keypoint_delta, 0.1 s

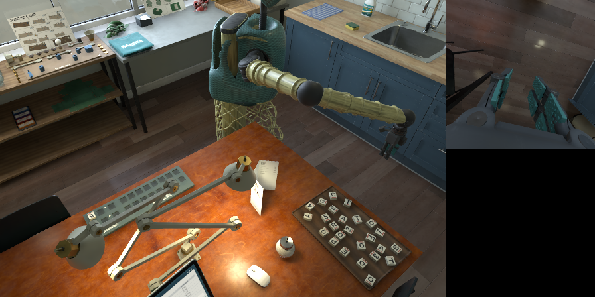R 820 1181 1128, 0 100 0, 83 0 56, 42. Base. Camera 1301, -2 71 71, 100 3 0

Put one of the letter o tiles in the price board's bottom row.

R474498446499500500500500499 B500500500
